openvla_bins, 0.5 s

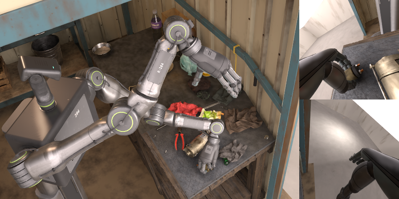R 217 -48 1233, 12 71 69, 94 15 -32, 114, tips 18 -13 147, 25 124 148, 5 125 149, -15 125 145, -33 123 122. L 302 362 2020, 13 71 69, 51 -64 57, 39, tips 18 -24 148, 28 -81 149, 7 -81 149, -12 -50 67, -26 -49 61. Camera 1727, -13 -71 -70

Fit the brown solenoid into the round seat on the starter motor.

129 128 128 128 128 128 255 128 128 128 128 128 128 128 128 128 128 128 128 128 128 128 124 106 107 127 124 125 54 128 128 128 128 128 128 128 128 128 128 128 128 128 128 128
